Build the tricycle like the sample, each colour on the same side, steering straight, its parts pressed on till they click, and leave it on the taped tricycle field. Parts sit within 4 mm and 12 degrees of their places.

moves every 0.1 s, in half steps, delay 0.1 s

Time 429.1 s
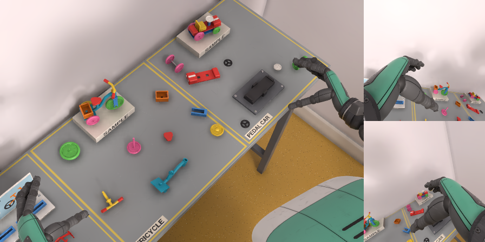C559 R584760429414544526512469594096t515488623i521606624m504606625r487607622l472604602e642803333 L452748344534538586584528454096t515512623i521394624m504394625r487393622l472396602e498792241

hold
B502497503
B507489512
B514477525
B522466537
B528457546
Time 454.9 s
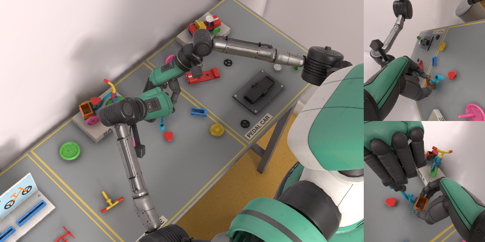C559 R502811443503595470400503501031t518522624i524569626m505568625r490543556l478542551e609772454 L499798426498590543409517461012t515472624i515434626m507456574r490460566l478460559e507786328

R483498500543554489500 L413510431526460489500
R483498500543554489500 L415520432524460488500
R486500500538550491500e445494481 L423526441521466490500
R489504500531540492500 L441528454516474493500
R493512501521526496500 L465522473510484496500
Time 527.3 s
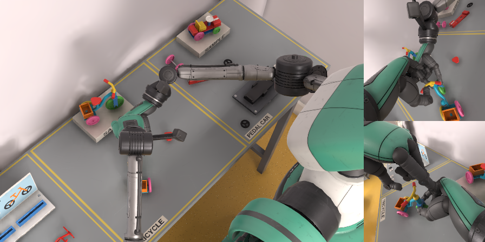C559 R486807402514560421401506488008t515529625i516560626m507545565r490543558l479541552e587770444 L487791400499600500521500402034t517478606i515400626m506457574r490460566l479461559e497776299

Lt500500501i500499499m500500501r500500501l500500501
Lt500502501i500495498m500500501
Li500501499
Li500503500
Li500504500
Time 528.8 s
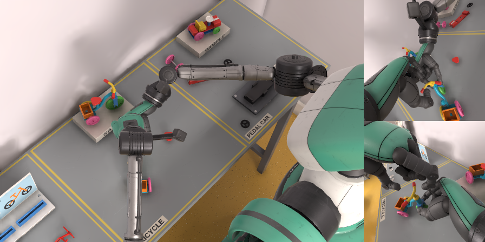C559 R486807402514560421401506488008t515529625i516560626m507545565r490543558l479541552e587770444 L487791400499600500521500402029t516482606i516420610m506457574r490460566l478461560e497776299

Li501504499
Li501505500
Li500505500
Li500505500
Li500505500
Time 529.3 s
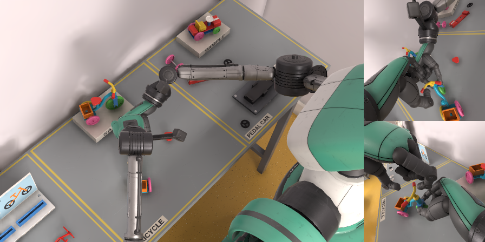C559 R486807402514560421401506488008t515529625i516560626m507545565r490543558l479541552e587770444 L487791400499600500521500402025t516482606i517428608m506457574r490460566l478461560e497776299

Li501505500
Li501505500
Li501505500
Li500505500
Li500505500
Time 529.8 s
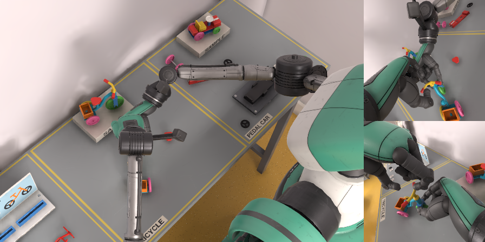C559 R486807402514560421401506488008t515529625i516560626m507545565r490543558l479541552e587770444 L487791400499600500521500402021t516482606i518435608m506457574r490460566l478461560e497776299

Li501505500
Li501505500
Li501505500
Li500505500
Li500505500
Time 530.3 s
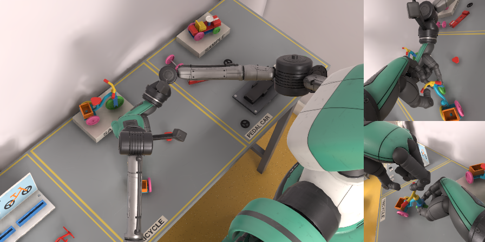C559 R486807402514560421401506488008t515529625i516560626m507545565r490543558l479541552e587770444 L487791400499600500521500402017t516482606i519443608m506457574r490460566l478461560e497776299

Lt500499500i500503499
Lt501487497i502510493m500500498r500500498l501500498
Lt500498500i500502500m500499500r500499500l501500500
Lt500497500m500500501r500500501
Lt501498501r500500501l500500501
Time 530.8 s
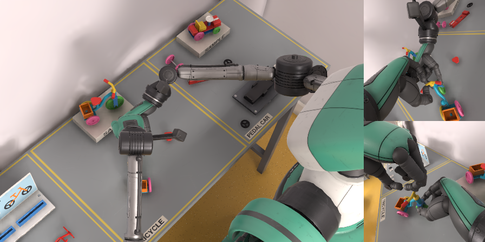C559 R486807402514560421401506488008t515529625i516560626m507545565r490543558l479541552e587770444 L487791400499600500521500402005t517475605i521452604m506456573r490460565l479461559e497776299

hold
Lt501495500
Lt500495500
Lt500495500
Lt500495500
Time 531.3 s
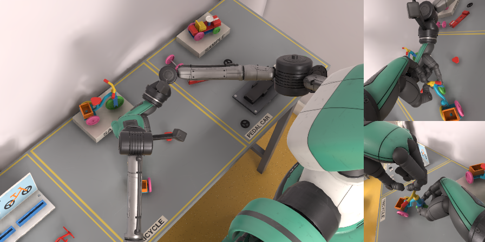C559 R486807402514560421401506488008t515529625i516560626m507545565r490543558l479541552e587770444 L487791400499600500521500402003t518471606i519449608m506457575r490460566l479461560e497776299

Lt500495500
Lt500495500
L500504500t500495500
L499512499t500495500
L499518499t500495500
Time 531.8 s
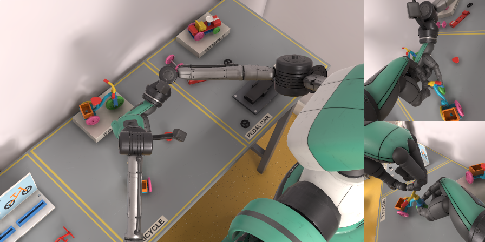C559 R486807402514560421401506488008t515529625i516560626m507545565r490543558l479541552e587770444 L487792401499600500521500402000t518463607i519449608m506457575r490460566l479461560e497776299

L499516499t500495500
L501516499t500496497i501504497m500500497r500500497l500500498
L501516499t500498498i501504498
L501518499m500500497r500500497l501500497
L500518500t501495497i501505497m500500497r500499498
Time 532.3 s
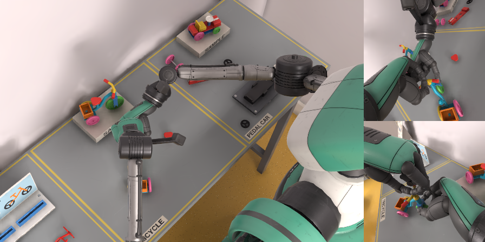C559 R486807402514560421401506488008t515529625i515560626m507545565r490543558l479541552e587770444 L487796400499600500521500402000t517460606i519449608m506456572r490460564l479461558e498777297

Rt502510497i502490497m500500499r500500499 L500520500t501496498l500499498
Rt502511496i502488496 L501526499i501505498m500500499l500499500
Rt502513496i502487496 L501530499m500500501
Rt503514496i503485495m500500499 L500536497r500500501
Rt503515495i503483494r499500499l500501499 L500540497t500496500
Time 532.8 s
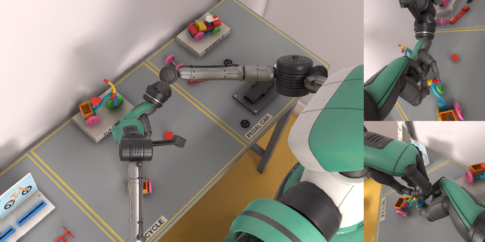C559 R486807402513561422401506488007t514530624i515560626m507545564r490543557l479541552e587770444 L487797401498600502521502402000t518461604i521449606m506456570r490459562l479460557e499777297

hold
Rt503515495 L500528497i499504500
L499508496
L500488497
L499468499
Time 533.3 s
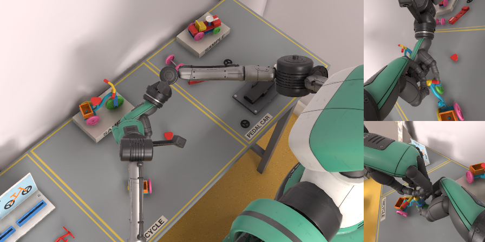C559 R486807402513560421401506488007t514530624i516560626m507545563r489543556l478542551e587770444 L487798400499600501521501402000t517460603i520449606m506456571r490459563l479460557e499777297

L501462499
Rt502511497i501488496r500501499 L503474500t501496499
Rt502507499i501492498 Li501505497
Rr500500501l500500501 Lt501495498r500500499
Rm500500501 Lt501494497i501506496m500500499l500500499
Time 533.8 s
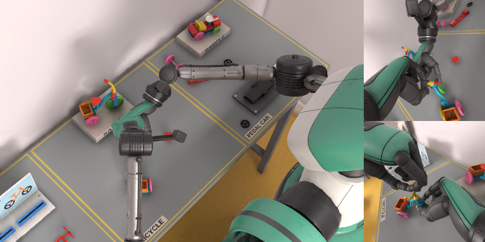C559 R486807402513560421401506488008t516530624i515560626m507545563r490543556l478542551e587770444 L487792400499600500521500402000t517459605i519449608m507456571r490459563l479460557e497776299

Rt501508498l501499501 Li501507496
Lt502493497
Rt500504499i500495499l501500500 Lt501496497i501505496
Rt500501500i500499500m500500499l499501500 Lt501505501i500494499m500500502r500500501l500501501
Rt500499500i500501500 Lt500516501i498481500r500500502l500501503
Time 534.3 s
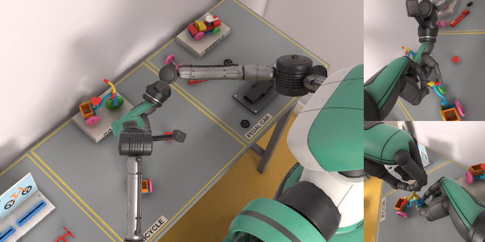C559 R486807402514560421401506488008t516529624i515560626m507545564r490543557l478541552e587770444 L487792400499600500521500402000t517459605i519449608m507457570r490459562l479460556e497776299

Rt500498500i500501500 Lt499520503i497477501m500501503
Rt501498500i500502500 Lt499516501m500500502r500500502
Rt501497500i500503500 Lt499508500m500500502r500500502l500500501
Rt500493500i499510499m500500502r500499502l501498502 Lt500503499
Rt499490500i499512499m500499507r500498504l501499503 Lr500501501
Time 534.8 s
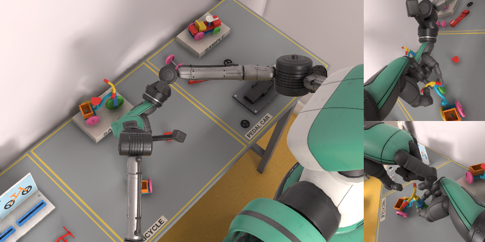C559 R486807402514560421401506488013t516526625i515563627m507545563r490543557l477542552e587770444 L487792400499600500521500402023t516480607i516426608m507457573r490459565l478461559e497776299

Rt499493500i500509499m500499505r500500504l501498505 Lt500499500i500501500
Rt499498500m499499507r500500504l500500503 Lt500499500
Rt500501500m499500505r500501503l500500502
Rm500500505r500500502l501500502
R500494503r500500502l501500502 L500492500
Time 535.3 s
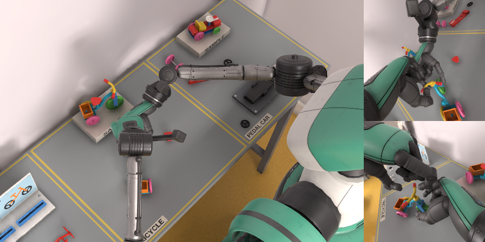C559 R486807402514560421401506488025t515519625i515574625m506543572r490542563l478540556e587770444 L487792400499600500521500402023t516480606i516426608m507457574r490460566l478461559e497776299

R498484507 L500476500
R503474517r500499501l500499501 L501466501500504500500
R512470527500504500500r500499501 L507464504500512500500
R530474543500512500500 L511474511500528500500
R556486563500522500500r500499501l501500501e584498555 L518492519500546500500
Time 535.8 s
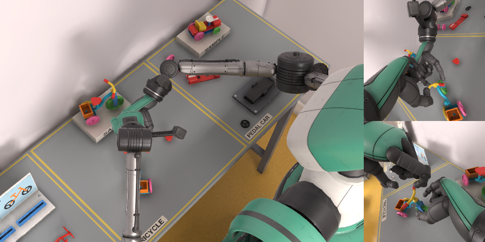C559 R487803405513560421401506489025t515519625i515574625m507544574r490541565l478539559e589768446 L487787401499600500517501402023t517480606i516426608m507457574r490460566l478461559e496774301

R577498576500528500500l501500501e611498560 L522506523500558500500
R584502580501530501500 L525512526500562500500
R585502579501532501500 L522514526500564500500
R585502579501532499500 L522518526500564500500
R585502579501532499500 L524520524500564500500
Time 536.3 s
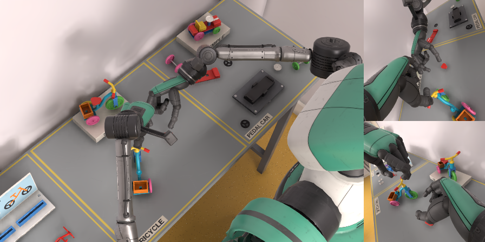C559 R504801424493562422401505513025t515519625i515574625m507544574r490540566l479539560e616768459 L492787406499600500469500405023t517480606i516426608m507457574r490460566l478461559e494773309

R584502580500530500500e612468514 L524520524500564500500
R575502572500528500500 L524522524500564500500
R559502555500520500500 L522526526500562500500
R538502533500512500500 L522530526500562500500
R517500514500506500500 L522534526500564500500
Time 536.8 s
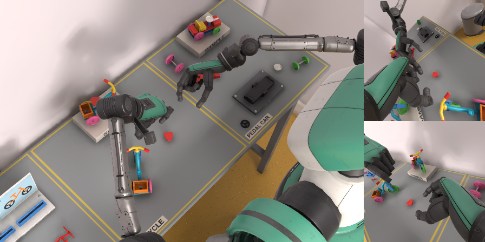C559 R523802443473562427408505538025t515519625i515574625m507544574r490540566l479539560e642761462 L498793413499600500423500437023t517480606i516426608m507457574r490460566l478461559e494772324

L524536524500564500500
L524538524500564500500
L524540524500562500500
L525540526500562500500
L522540523501558501500e516466562
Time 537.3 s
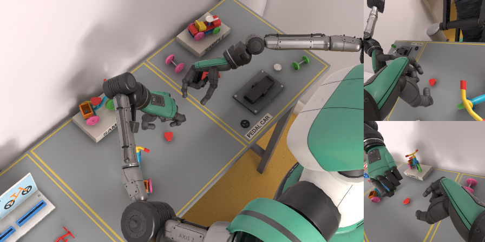C559 R525802444471562427409505541025t515519625i515574625m507544574r490540566l479539560e645760462 L504803419500600500401500488023t517480606i516426608m507457574r490460566l478461559e498769341

L518540519501546501500e509464550
L508540511501530501500e507472533
L504538504500514500500e504486518
L499526501e498492507
L500514500500500500500
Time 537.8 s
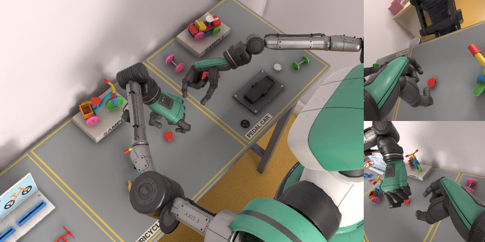C559 R525802444471562427409505541025t515519625i515574625m507544574r490540566l479539560e645760462 L508814423500600500403500523023t517480606i516426608m507457574r490460566l478461559e501762353

hold
hold
hold
L500510500501502499500
L500520500
L501526499501504499500
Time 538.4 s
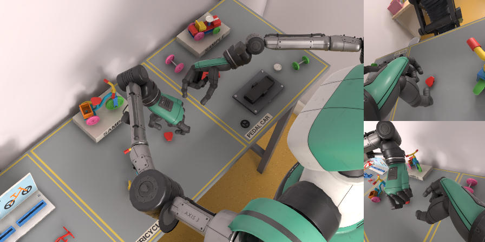C559 R525802444471562427409505541025t515519625i515574625m507544574r490540566l479539560e645760462 L507816423500600500403500524023t517480606i516426608m507457574r490460566l478461559e501762353

L501524499
L501520499
L500514500
hold
hold
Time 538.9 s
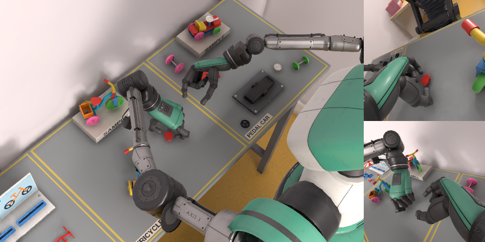C559 R525802444471562427409505541025t515519625i515574625m507544574r490540566l479539560e645760462 L508822423501600501403500526023t517480606i516426608m507457574r490460566l478461559e503764354

hold
Lt500499500i500503500
Lt501497500i501505500
Lt501495500i501506500
Li501506500
Lt500497500i501505500
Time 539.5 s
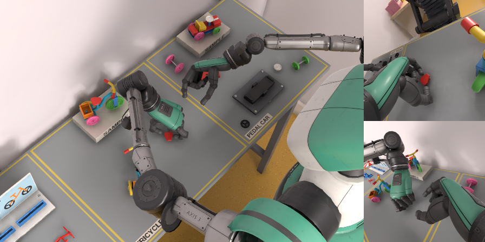C559 R525802444471562427409505541025t515519625i515574625m507544574r490540566l479539560e645760462 L508822423501600501403500526017t517476606i517432608m507457574r490460566l478461559e503764354

Lt500498500i501505500
Lt500498500i500505500
L499496499t500501499i500502499
L499480499t500498499i500503498m500500499r500499499l501500499
L499460499500498500500m500500497r500500497l501500497
